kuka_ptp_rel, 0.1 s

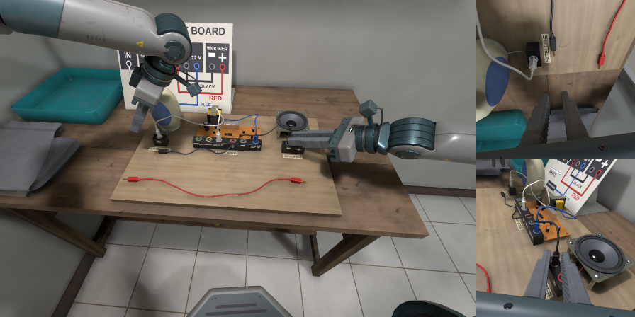R joints 96 73 -112 133 -127 18 29, 550 -191 876, 53 69 -49, 80 -61 0, 19. L joints 117 25 -118 106 -82 102 -20, 577 254 928, 2 58 -82, -100 3 0, 21. Torso joints 569. Camera 132 -5 1290, 65 -3 -76, -5 -100 0

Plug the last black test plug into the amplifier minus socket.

R: PTP_REL {A1 2.06, A2 1.13, A3 -1.36, A4 0.44, A5 3.38, A6 -0.03, A7 -3.07}
L: PTP_REL {A1 -0.91, A2 -2.03, A3 -0.28, A4 -0.14, A5 -0.16, A6 -0.05, A7 1.40}
